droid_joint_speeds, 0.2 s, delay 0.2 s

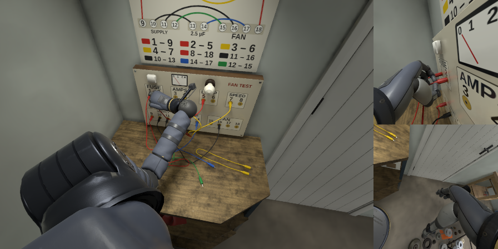R joints -9 4 -6 139 0 -101 1, 354 -197 162, -13 -5 -99, 99 10 -13, 96, tips 15 -12 123, 21 106 124, 4 106 125, -13 107 122, -28 104 102. L joints 11 17 21 95 -63 -89 97, 404 637 241, 15 71 -69, 55 -64 -54, 0, tips 17 -38 105, 19 -54 107, 7 -44 64, -10 -41 57, -21 -41 52. Torso joints 815. Base. Head 49 46. Camera 92 55 729, 46 53 -71, 76 -65 0

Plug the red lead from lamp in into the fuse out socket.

[-0.03, 0.01, 0.02, 0.03, 0.02, 0.01, -0.01, 0.00, 0.000, 0.000, 0.000, 0.000, 0.000, 0.000, 0.000, 0.000, 0.000, 0.000, 0.000, 0.000, 0.000, 0.000, 0.000, -0.22, -0.02, 0.00, 0.30, 0.05, -0.11, -0.04, 0.99, -0.003, 0.023, 0.015, -0.010, -0.026, 0.018, 0.000, 0.004, 0.013, 0.001, 0.001, 0.007, -0.001, 0.004, 0.008, 0.001, 0.001, 0.000, -0.01, 0.00, 0.00]
